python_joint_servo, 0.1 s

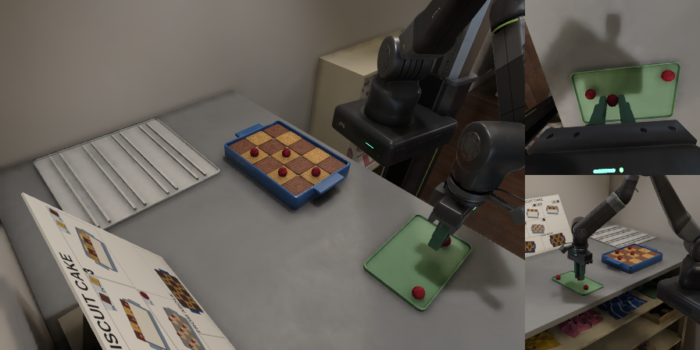R joints -63 46 87 0 48 -39, 345 423 899, 0 0 -100, 98 21 0, 21. Torso joints 487. Base. Camera 885 628 1419, -40 -66 -64, -87 49 4
arm.servo_j([-1.103, 0.798, 1.513, 0.005, 0.830, -0.686])
arm.gripper.move(0.021)
torso.move(0.487)
base.move(0.000, 0.000, 0.000)

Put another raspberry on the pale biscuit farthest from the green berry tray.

arm.servo_j([-1.086, 0.768, 1.537, 0.005, 0.837, -0.704])
arm.gripper.move(0.020)
